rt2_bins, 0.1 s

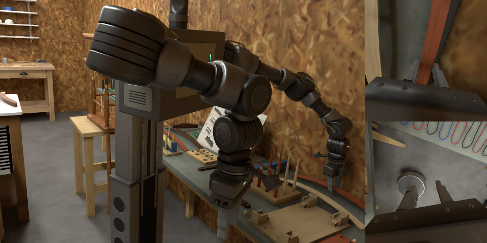R 449 -315 282, 0 0 -100, 12 -99 0, 48. L 516 585 48, 6 15 -99, 41 90 16, 34. Base. Camera 698 -844 667, -56 78 -27, 80 60 5

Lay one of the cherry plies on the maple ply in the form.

0 128 128 128 128 128 128 144 128 128 128 128 128 128 255 128 128 128
